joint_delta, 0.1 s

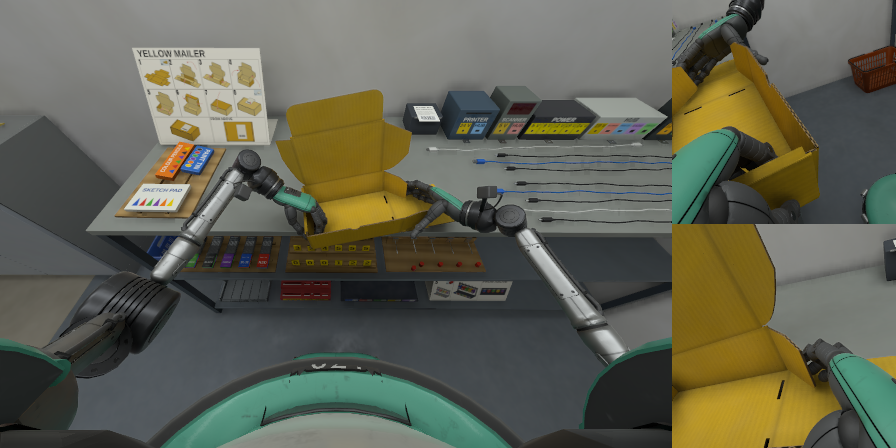R joints 1 39 -6 102 87 -45 10, 477 -182 908, 1 82 -57, 100 2 5, 96, tips 15 -29 113, 21 128 109, 4 125 112, -13 124 110, -29 118 91. L joints 35 20 -28 77 79 -95 -53, 426 72 873, -38 -13 -92, -6 99 -12, 9, tips 17 -44 122, 22 -68 125, 5 -68 124, -12 -68 120, -28 -68 109. Torso joints 313. Base. Head 0 50. Camera 99 -1 1360, 60 0 -80, 0 -100 0

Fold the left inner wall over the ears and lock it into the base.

R555503473470496468500500t500492493i500502499m500505496r500506494l498505495 L507490498462508491500491t501479489i499513496m500504499r499499501l500500500 B500500500 E501500
